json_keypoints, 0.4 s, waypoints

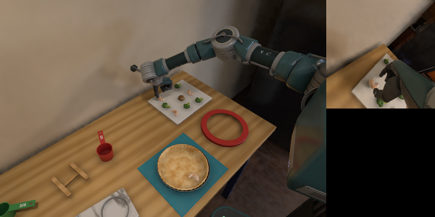R 645 -298 878, -1 1 -100, -10 -99 0, 22, tips 15 21 124, 15 73 125, 6 43 74, -10 40 66, -22 39 60. Base. Camera 262 422 1603, 32 -62 -72, -89 -46 0
{"arm": {"points": [645.7, -298.9, 998.3, 646.7, -277.2, 878.4, 642.5, -319.2, 878.2], "thumb": [14.8, 20.9, 124.2], "index": [14.9, 73.0, 125.5], "middle": [6.5, 43.2, 74.0], "ring": [-9.9, 39.9, 65.9], "little": [-21.6, 39.2, 59.9]}, "base": [0.0, 0.0, 0.000]}

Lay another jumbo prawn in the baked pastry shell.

{"arm": {"points": [645.5, -297.6, 986.8, 647.0, -276.2, 866.9, 642.8, -318.0, 866.8], "thumb": [14.9, 22.3, 124.3], "index": [14.8, 71.4, 125.5], "middle": [6.4, 43.5, 73.5], "ring": [-9.9, 39.9, 65.8], "little": [-21.4, 39.1, 59.9]}}
